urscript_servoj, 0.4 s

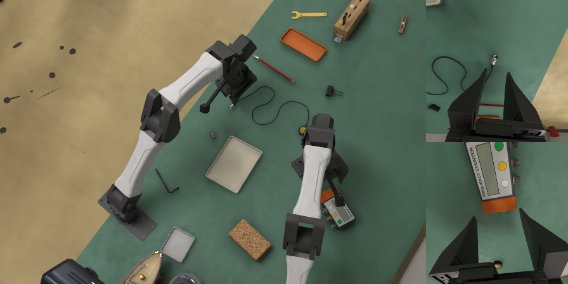R joints 28 59 33 90 95 -40, 479 -131 54, 1 -10 -100, -93 37 -5, 75. L joints 2 51 47 72 89 -6, 533 281 44, 16 -3 -99, 15 99 0, 35. Camera 13 -340 1568, 22 34 -91, 64 -75 -12
servoj([0.4816, 1.0234, 0.5830, 1.5713, 1.6640, -0.7012]) # right
rq_move(0) # right
servoj([0.0428, 0.8982, 0.8215, 1.2604, 1.5515, -0.1107]) # left
rq_move(136) # left

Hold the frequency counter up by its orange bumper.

servoj([0.4815, 1.0250, 0.6449, 1.5539, 1.6689, -0.7024]) # right
servoj([0.0448, 0.9045, 0.8215, 1.2495, 1.5515, -0.1192]) # left
